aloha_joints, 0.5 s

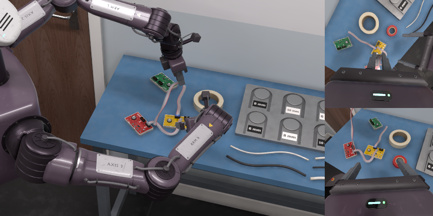R joints 69 31 -71 61 -56 17 -139, 652 -64 110, 20 71 -67, 96 -26 0, 110. L joints 115 5 -127 62 -58 27 -42, 660 50 210, 25 -6 -97, -25 -97 0, 16. Torso joints 772. Base. Camera -138 -1094 1398, 39 61 -69, 85 -52 2
[1.999, 0.082, -2.218, 1.087, -1.011, 0.470, -0.735, 0.14, 1.200, 0.535, -1.239, 1.061, -0.983, 0.294, -2.425, 1.00, 0.772, 0.000, 0.000, 0.000]

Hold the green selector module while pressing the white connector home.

[2.000, 0.087, -2.217, 1.091, -1.010, 0.469, -0.736, 0.00, 1.201, 0.533, -1.240, 1.061, -0.983, 0.292, -2.424, 1.00, 0.772, 0.063, -0.019, 0.226]
